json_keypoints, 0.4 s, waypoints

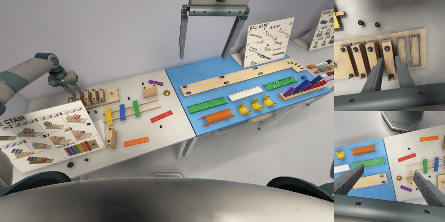R 511 -107 1268, 0 0 -100, 0 100 0, 128. L 644 584 866, 0 0 -100, -34 94 1, 30. Base. Head 1 58. Camera 125 3 1540, 52 1 -85, 2 -100 0
{"right": {"points": [511.1, -106.9, 1388.0, 510.9, -181.0, 1268.0, 511.0, -33.0, 1267.9]}, "left": {"points": [644.9, 583.8, 985.9, 636.0, 607.8, 866.1, 653.0, 560.7, 865.8]}, "base": [0.0, 0.0, 0.000], "head": [0.021, 1.019]}

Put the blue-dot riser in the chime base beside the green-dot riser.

{"right": {"points": [511.0, -107.6, 1387.8, 511.0, -181.5, 1267.8, 511.0, -33.5, 1267.9]}, "left": {"points": [644.0, 582.5, 999.7, 634.6, 609.8, 879.9, 653.2, 556.8, 879.5]}, "base": [0.1, 0.3, 0.000]}
